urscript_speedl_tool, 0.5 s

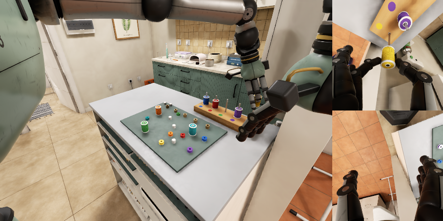R 183 178 160, 0 100 0, -44 0 90, 126, tips 0 -75 145, 23 74 147, 0 74 147, -23 74 147. L 353 262 549, 32 94 -13, 33 2 95, 26, tips 0 24 144, 23 -77 145, 0 -20 146, -23 -80 145. Base. Camera 422, -3 49 87, 100 5 0

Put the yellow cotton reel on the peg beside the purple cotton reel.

speedl(in_tool([0.000, 0.000, 0.000, 0.00, 0.00, 0.00]), a=5) # right
rq_move(0) # right
set_thumb([0.000, 0.000, 0.000]) # right
set_index([0.000, 0.000, 0.000]) # right
set_middle([0.000, 0.000, 0.000]) # right
set_ring([0.000, 0.000, 0.000]) # right
speedl(in_tool([0.016, 0.000, 0.046, 0.00, 0.00, 0.00]), a=5) # left
rq_move(231) # left
set_thumb([0.000, 0.000, 0.000]) # left
set_index([0.000, 0.000, 0.000]) # left
set_middle([0.000, 0.000, 0.000]) # left
set_ring([0.000, 0.000, 0.000]) # left
set_base([0.000, 0.000, 0.000])
